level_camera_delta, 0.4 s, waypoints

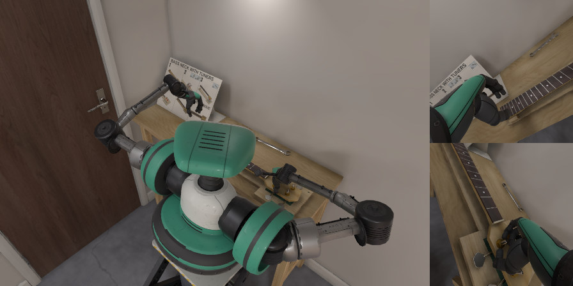R 261 983 845, 0 100 1, 12 -1 99, 14, tips 17 27 106, 17 68 108, 6 44 74, -10 40 66, -22 39 59. L -100 810 1164, -1 100 -1, -68 -1 -73, 33, tips 15 -23 124, 23 -71 125, 6 -71 125, -10 -40 66, -21 -39 60. Base. Camera 1890, 0 65 76, 100 0 0

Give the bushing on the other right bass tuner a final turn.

R500501501499461500499t500500500i501500500m500500501r500500500l500500500 L500500500500500500501t500500500i500500499m500500500r500500500l500500500 B500500500
